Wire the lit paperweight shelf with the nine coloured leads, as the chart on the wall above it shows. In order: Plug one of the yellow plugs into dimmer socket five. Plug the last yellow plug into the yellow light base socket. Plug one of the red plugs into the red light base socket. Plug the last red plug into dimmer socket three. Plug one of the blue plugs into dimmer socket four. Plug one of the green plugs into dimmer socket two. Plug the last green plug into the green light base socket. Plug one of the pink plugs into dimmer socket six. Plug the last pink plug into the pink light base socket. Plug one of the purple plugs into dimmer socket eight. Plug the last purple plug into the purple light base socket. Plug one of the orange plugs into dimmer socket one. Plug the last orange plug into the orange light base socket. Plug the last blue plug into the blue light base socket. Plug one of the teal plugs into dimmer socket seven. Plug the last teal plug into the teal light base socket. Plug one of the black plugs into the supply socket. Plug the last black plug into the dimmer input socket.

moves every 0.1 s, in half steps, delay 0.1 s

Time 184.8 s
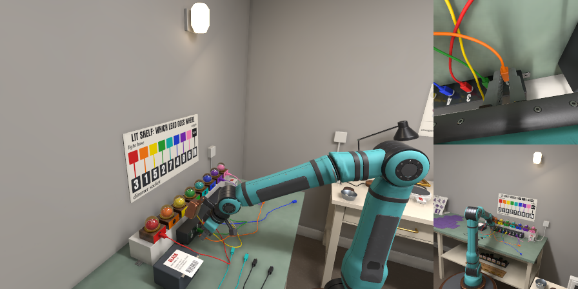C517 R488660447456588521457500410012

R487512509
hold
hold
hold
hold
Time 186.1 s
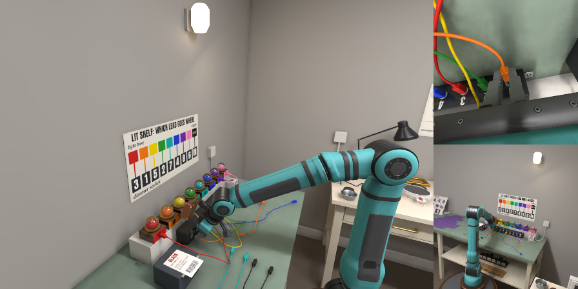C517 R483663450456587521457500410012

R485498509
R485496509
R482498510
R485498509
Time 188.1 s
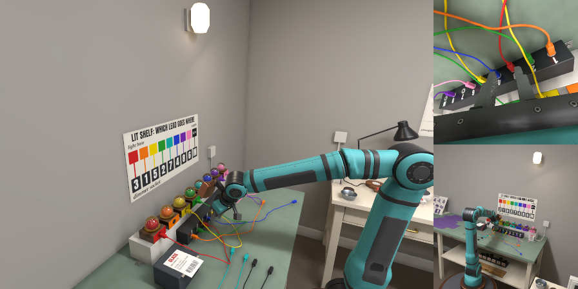C517 R504649466468588535426499433030

R618498609499584497500
R617498611499586497500
R620498610499584497500
R620498610498582499500
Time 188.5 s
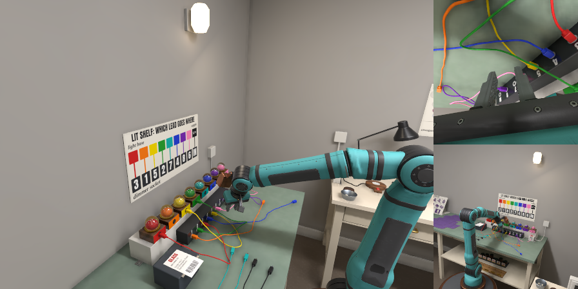C517 R525649487490589544402499479030

R618498609498576499500
R618498609499570497500
R617498611499562497500
R615498610499552497500
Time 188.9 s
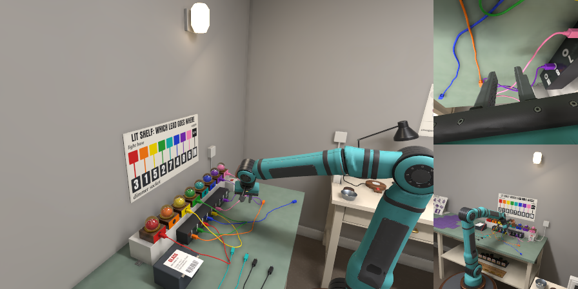C517 R544649505509590543402499522030

R613504606501534498500
R605512599501518498500
R588526581
R568538561
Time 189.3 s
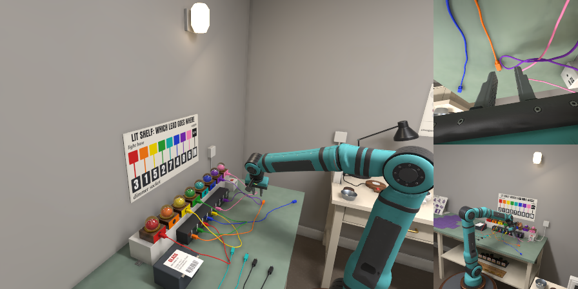C517 R562650523517590540408499540030

R540544537
R522540518
R508526505
hold
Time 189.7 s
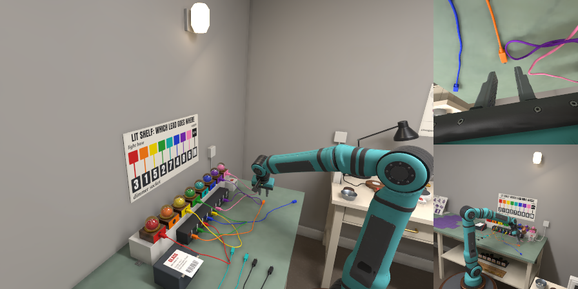C517 R568656529517590540408500540030

hold
hold
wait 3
R498498499
hold
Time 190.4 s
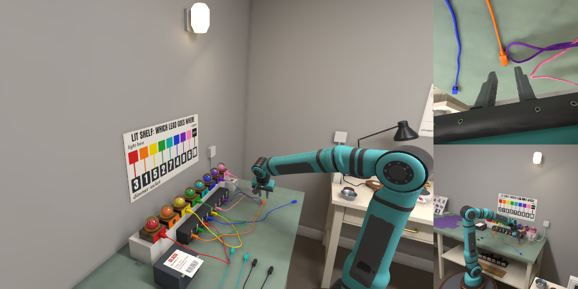C517 R569658529518590540408500540030

hold
R501498498
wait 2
R508506510500502500490
R514512523
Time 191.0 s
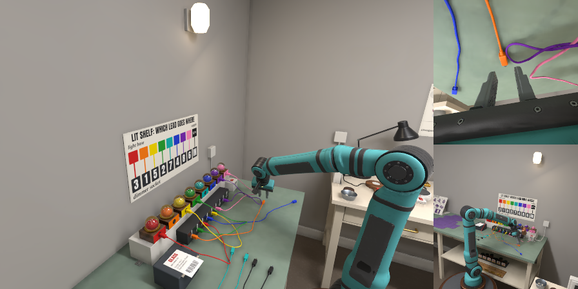C517 R568658529518590540408500540030

R518522532499504502500
R518528532499504502500
R514536523
R509540513500502500500
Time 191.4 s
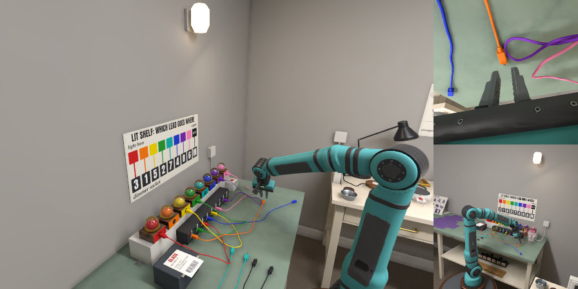C517 R571662534518590539409500542020

R500534493
R491524478
R487508468
R488500471
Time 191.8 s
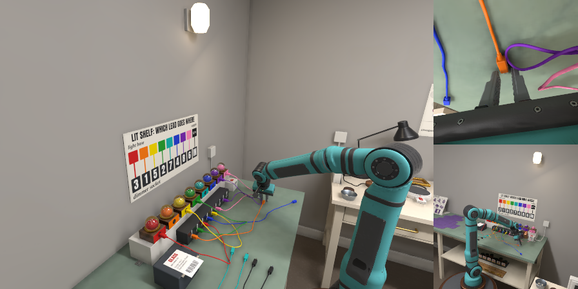C517 R571668533518590539410500543020

R492498479
R496500488
hold
R501500498
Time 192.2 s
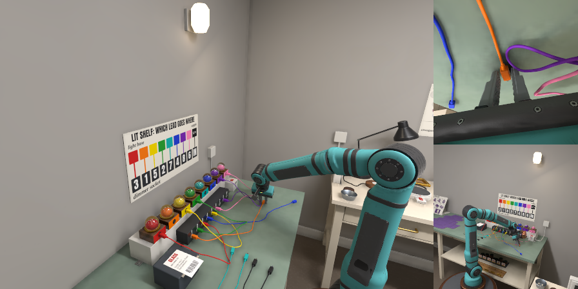C517 R569668530518590540409500543020

R501500498500500500480
hold
R501498498
hold
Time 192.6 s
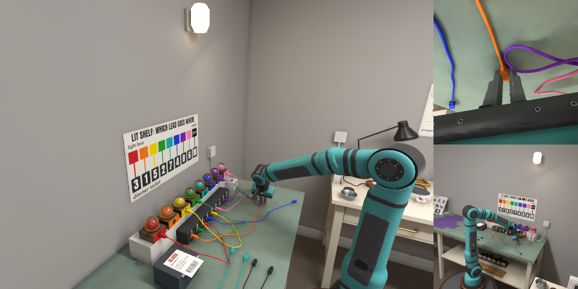C517 R569668530518590539410500543012

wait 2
R508478495
R514452490
R522416483500494500500
R529390476500486500500
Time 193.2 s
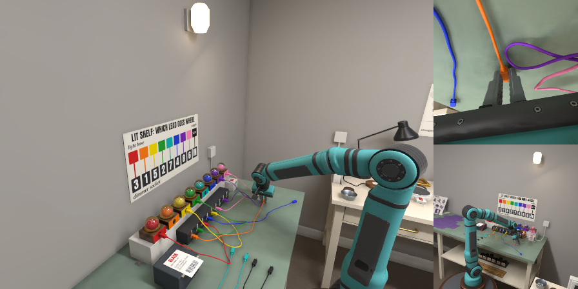C517 R570664529518590539409500542012

R533370466500478500500
R528368452500472500500
R503398424500468500500
R473438396500464500500
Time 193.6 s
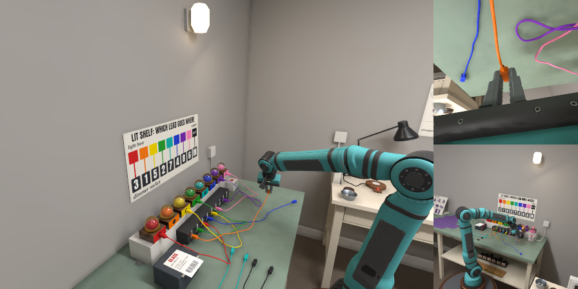C517 R575644523513590541405500531012

R444474378500462500500
R427490372500458500500
R417494370500456500500
R411490371499454502500
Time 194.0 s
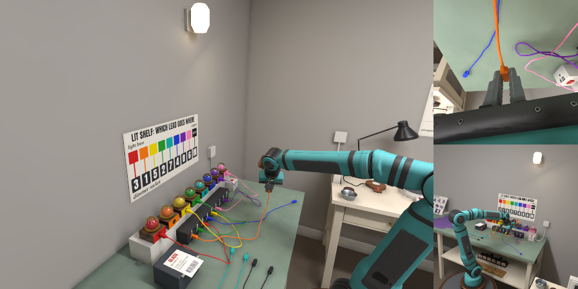C517 R568638507506590544401500512012

R408486372499452502500
R407482373497450501500
R406480375497450501500
R404480374497450501500
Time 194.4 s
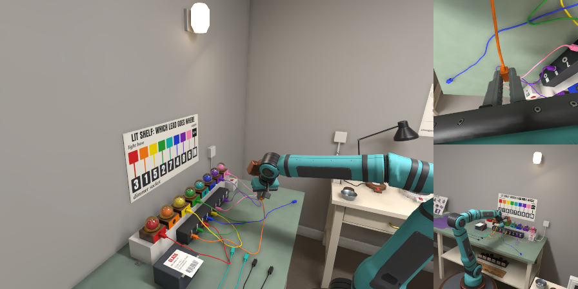C517 R553636486494589544401501485012

R404480374498450503500
R404482374499448502500
R398484380499448502500
R391486387497450501500
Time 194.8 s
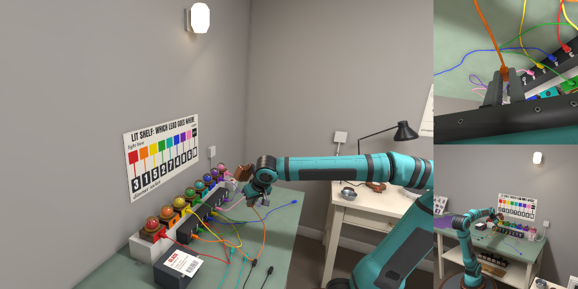C517 R538633465482589541409501458012

R379492400497452501500
R369500415497452501500
R357508434499454502500
R352514450499456502500
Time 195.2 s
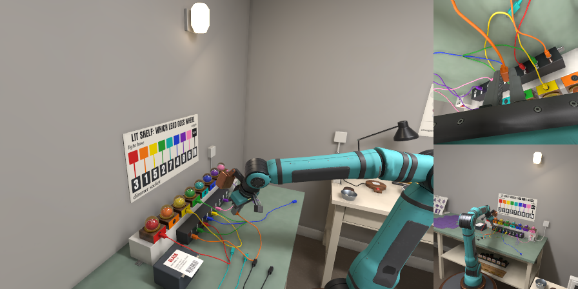C517 R516631447471590533427501432012

R349520466499460502500
R347526480499462502500
R350534498499466502500
R360540512499470502500
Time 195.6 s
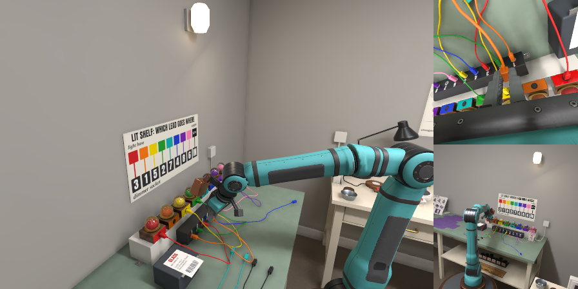C517 R494634442465590526442501418012

R379542523499478502500
R402540528499484502500
R428532528
R453522522
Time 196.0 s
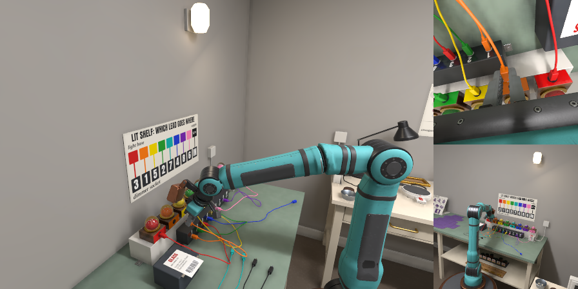C517 R471642445461590520456501410012

R474512515
hold
R498500503501500503500
hold
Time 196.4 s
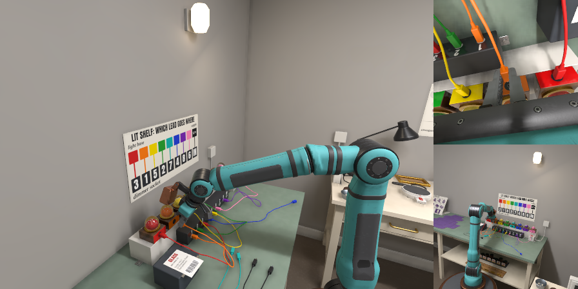C517 R467644447461590519457500410012

hold
hold
R496496502
R490494505498500499500
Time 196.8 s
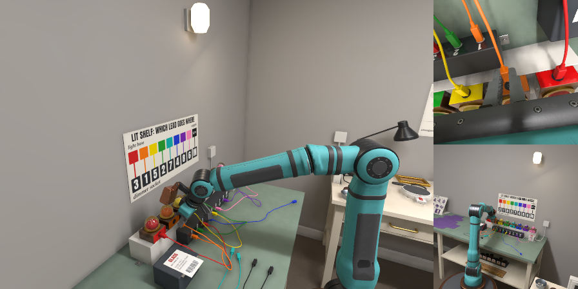C517 R467644447460590520457500410012

R486494508
R485496509
R486498510
R486498510
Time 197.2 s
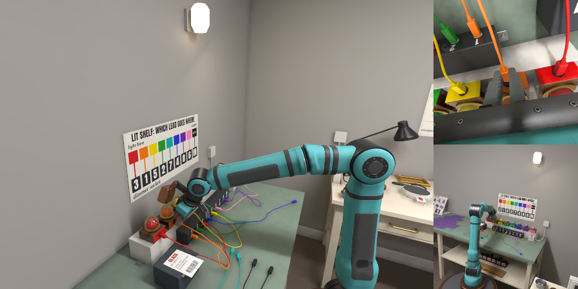C517 R464644448461590519456500410012

R485496509
R482498510
R486498508502500501500
hold
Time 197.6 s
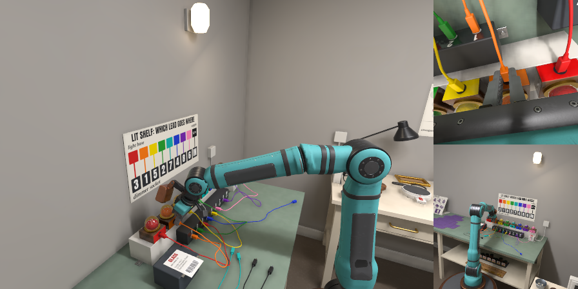C517 R462644449462590519457500410012

hold
hold
hold
hold
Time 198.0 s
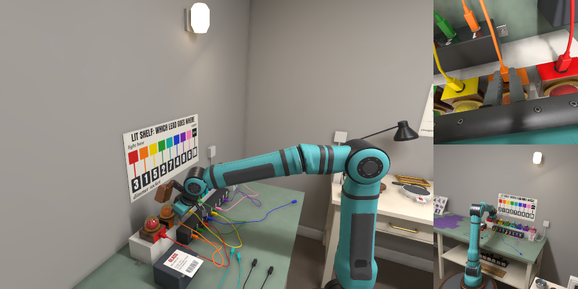C517 R462644450462590519456500410012

R496498502501500503510
R500498500501500503507
R507500497
R510498495502500501504
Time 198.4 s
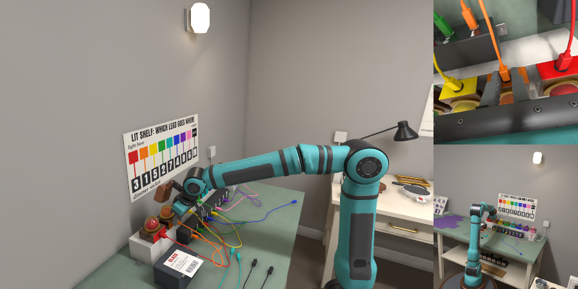C517 R461644450461590519456500410019

hold
hold
R506494499
R517480496
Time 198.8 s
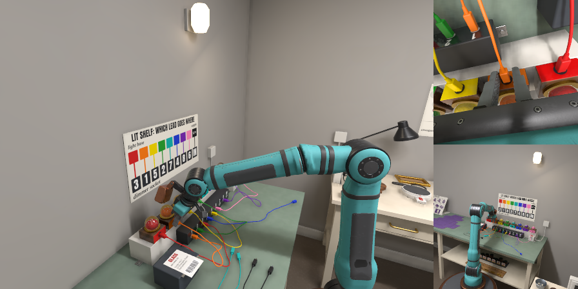C517 R462644449461590520456501410023

R534464495
R567456509500510500500
R599458527499520502507
R625476550499534502500
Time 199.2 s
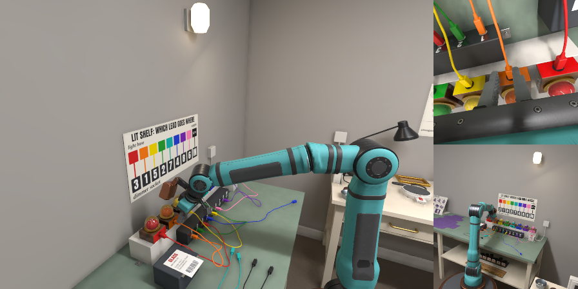C517 R470638450462590521452501412026

R638492566500542500500
R641506577500550500500
R643514580501556498500
R644516583501562498500
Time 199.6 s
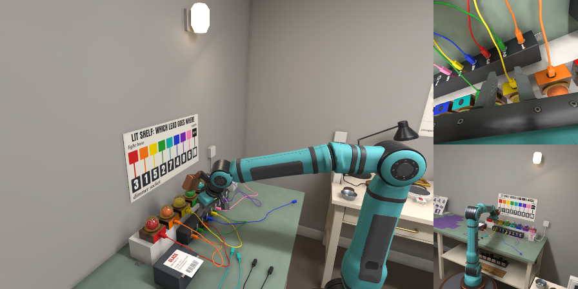C517 R493638462468590530431499427030

R644516583501566498500
R644516583501570498500
R645518581501572498500
R645518581501574498500
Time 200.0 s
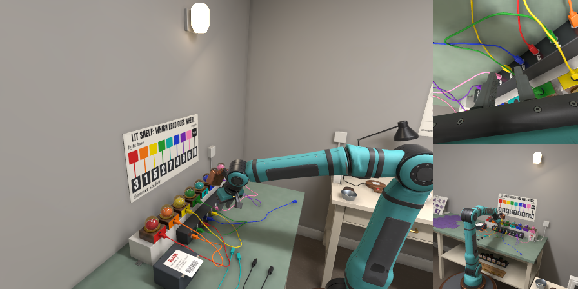C517 R513641474479590538411499454030

R645518581501576498500
R644516583501578498500
R642516582501578498500
R645516581501578498500
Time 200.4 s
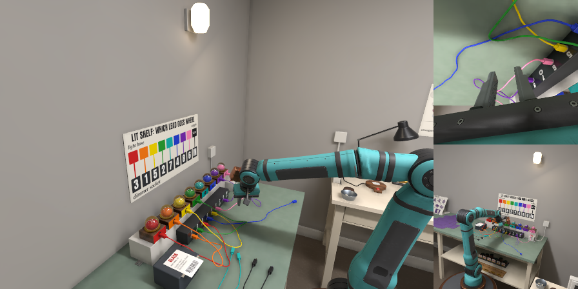C517 R540645490499590543400499501030

R643516580502576497500
R643516580502576497500
R642516582502574497500
R645518581502570497500
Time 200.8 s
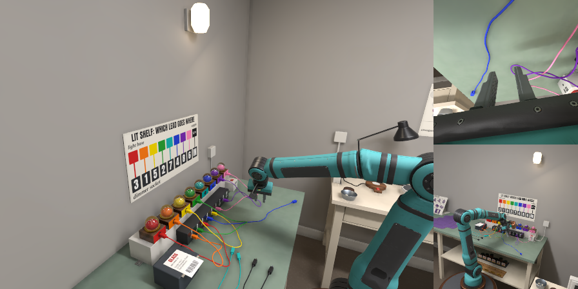C517 R563648503518590539410499543030

R645516581501568498500
R645516581501564498500
R642516582501558498500
R639518580502552497500
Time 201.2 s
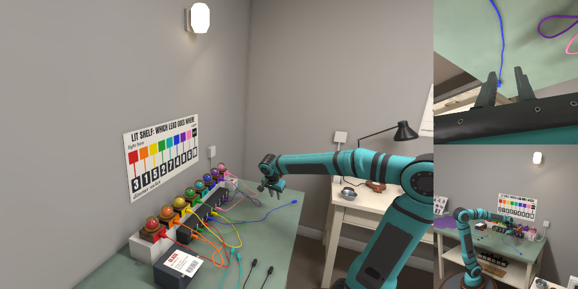C517 R584650515529590531428499570030

R632518576502544497500
R615520565501534498500
R596520553501524498500
R568524538501514498500
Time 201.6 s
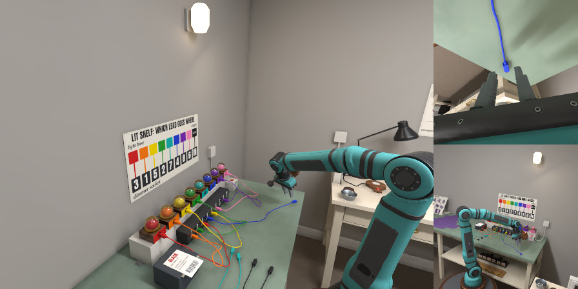C517 R604654527536590523447499585030

R542524524
R521518511
hold
hold
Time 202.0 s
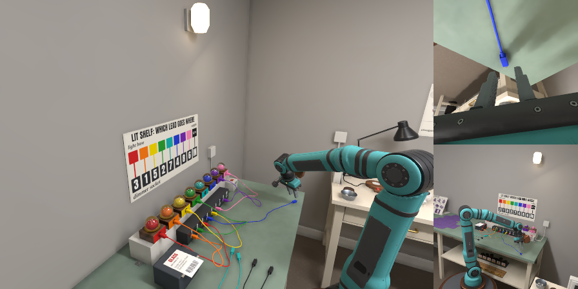C517 R612658531538590522451500587030

hold
hold
R505512503500502500500
R510528504
R511542505
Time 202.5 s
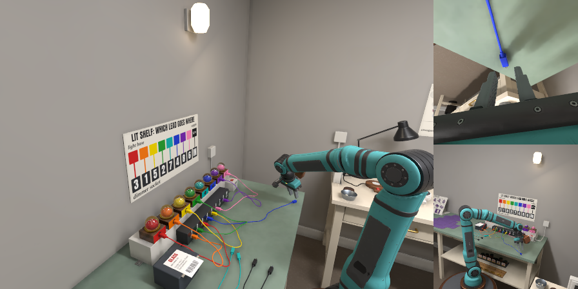C517 R612660532538590521451500587030

R510546504
R506540501
R503530499
R501516498
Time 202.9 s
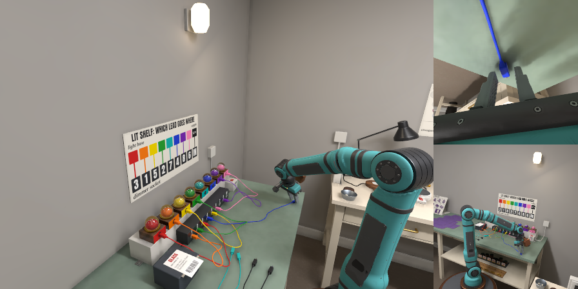C517 R613667532538590521452500588030

hold
hold
R501498498500500500470
hold
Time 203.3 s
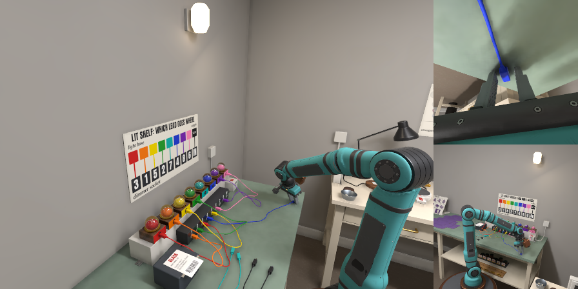C517 R613668532538590521452500588029

hold
hold
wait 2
R499474497
R498446496500498500500
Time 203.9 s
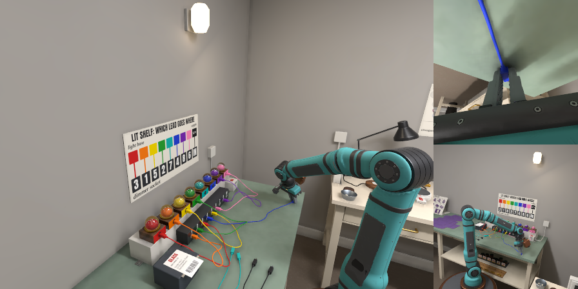C517 R613667532538590521452500588012

R493406496500486500500
R485378490500470500500
R463366479500452500500
R436370467500438500500
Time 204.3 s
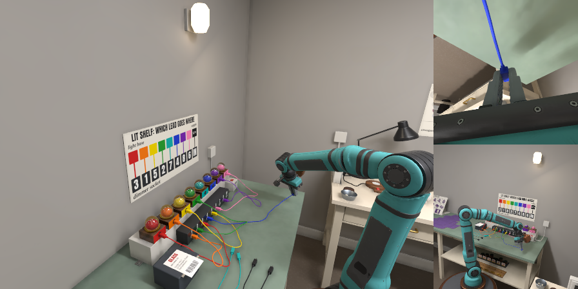C517 R612653532536590525443500582012

R403402451500428500500
R377436440500420500500
R361466432502412501500
R354482427501408503500
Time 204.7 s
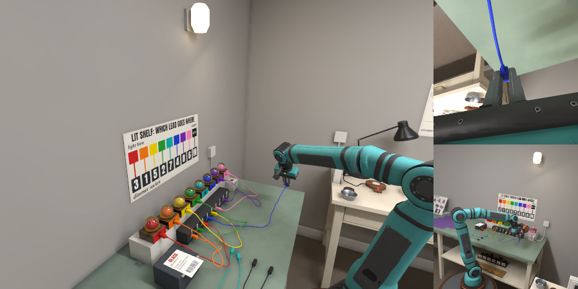C517 R593637523522590539412501547012

R352490428501404503500
R348492433499400502500
R343498449499398502500
R339502467498400503500
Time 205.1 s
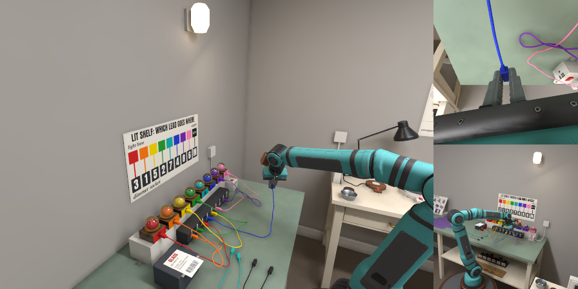C517 R568635512498590544400502493012

R338506495498402503500
R339510519498404503500
R341516539500410504500
R345522551501416503500
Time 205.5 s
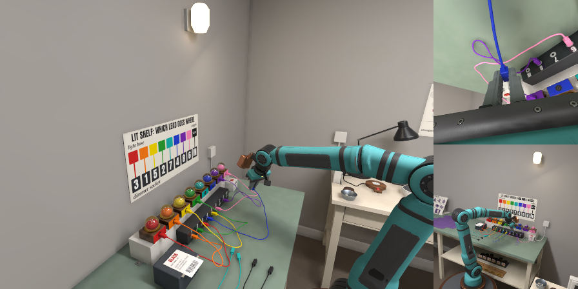C517 R541637513475590536419501441012

R350526559501424503500
R357526562501432503500
R374526558501448503500
R394524552499462502500
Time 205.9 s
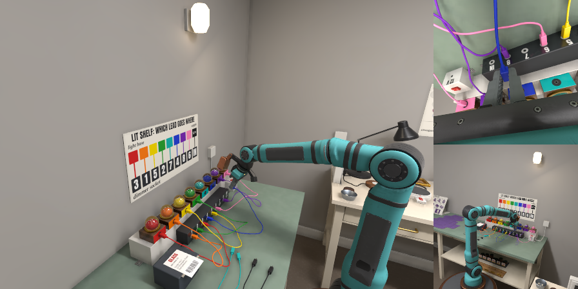C517 R520640521464590525445501416012

R419518539499478502500
R442512528
R467506515
hold
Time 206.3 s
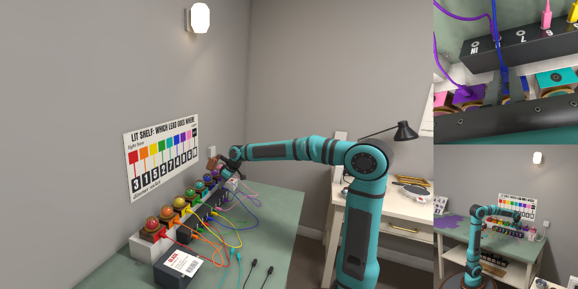C517 R507643528461590519457500410012

hold
hold
hold
R495500504
R489500507
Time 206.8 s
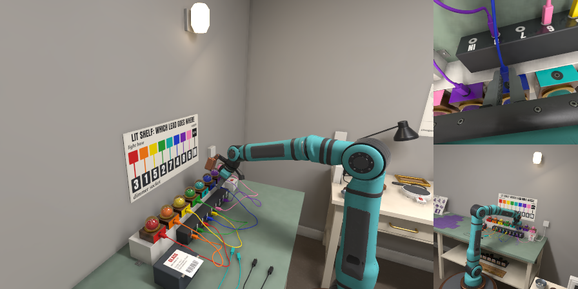C517 R505644528460590519457500410012

R485500509
R484498507
R484496507500500500500
R484496507
